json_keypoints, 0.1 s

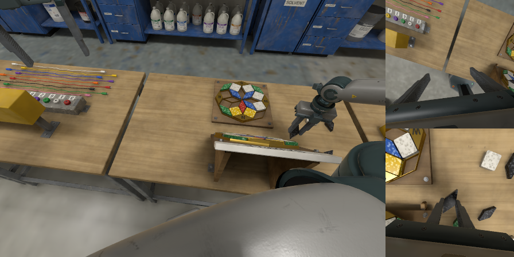R 342 -615 80, 0 0 -100, -59 -81 0, 36. L 622 173 469, 0 0 -100, 0 -100 0, 128. Base. Head -20 57. Camera 121 -27 734, 51 -19 -84, -34 -94 0
{"right": {"points": [341.8, -615.7, 200.1, 358.5, -592.7, 80.2, 325.5, -638.0, 80.0]}, "left": {"points": [621.8, 173.0, 589.3, 621.5, 99.2, 469.1, 621.5, 247.2, 469.4]}, "base": [0.0, 0.0, 0.000], "head": [-0.349, 0.994]}

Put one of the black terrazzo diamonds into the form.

{"right": {"points": [410.4, -589.0, 200.7, 418.9, -582.2, 80.8, 404.0, -596.0, 80.6]}, "left": {"points": [621.3, 172.9, 589.4, 621.2, 99.2, 469.3, 621.1, 247.2, 469.5]}, "base": [0.1, -0.1, 0.000], "head": [-0.348, 0.993]}
